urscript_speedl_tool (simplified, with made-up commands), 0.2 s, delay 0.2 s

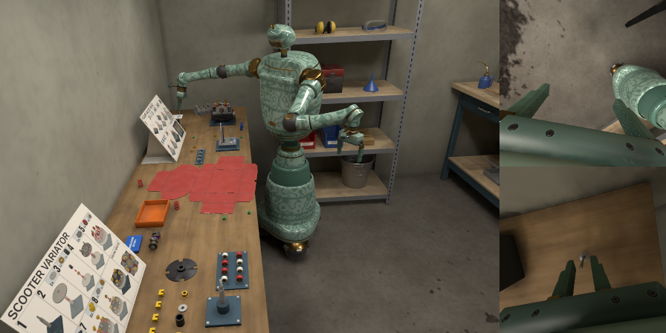R -543 757 2449, -26 97 -2, -5 1 100, 26. L 451 749 1532, 0 100 0, -60 0 80, 110. Base. Camera 832, -2 46 89, 100 4 0

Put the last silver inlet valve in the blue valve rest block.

right: speedl(in_tool([0.000, -0.003, -0.007, 0.00, 0.00, 0.00]), a=5)
right: rq_move(254)
left: speedl(in_tool([0.000, 0.000, 0.000, 0.00, 0.00, 0.00]), a=5)
left: rq_move(0)
set_base([0.000, 0.000, 0.00])
